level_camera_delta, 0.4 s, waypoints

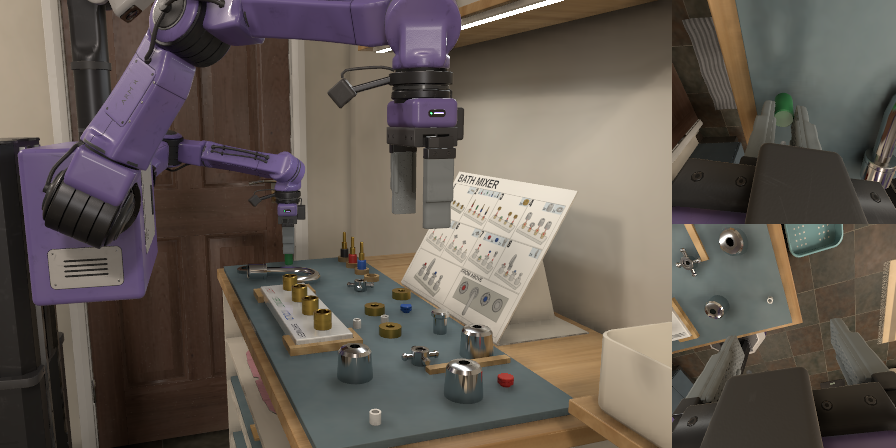R 93 104 673, 0 100 0, 22 0 -98, 94. L -129 338 1554, 0 100 0, 5 0 -100, 20. Base. Camera 395, 0 17 98, 100 1 0

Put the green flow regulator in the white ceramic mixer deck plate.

R500500500 L506460455500500500480 B500500500
